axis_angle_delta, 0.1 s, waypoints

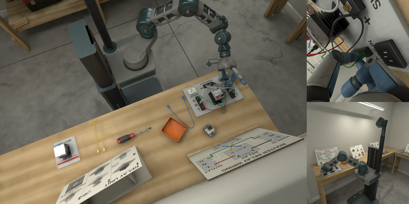R 495 -372 906, -13 -79 -60, 98 -3 -18, 0, tips 0 -12 158, -23 0 98, 0 7 154, -127 0 135. Base. Camera -42 -740 1996, 8 38 -92, 92 -38 -7

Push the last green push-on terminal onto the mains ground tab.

position: 0.0 0.0 -1.1; rotation: 0.92 0.35 0.15 0.9; gripper: 0.0; thumb: 0.0 1.4 -0.5; index: 0.0 0.0 0.0; middle: 0.0 -0.8 -0.4; ring: 0.0 0.0 0.0
base: 0.0 0.0 0.0
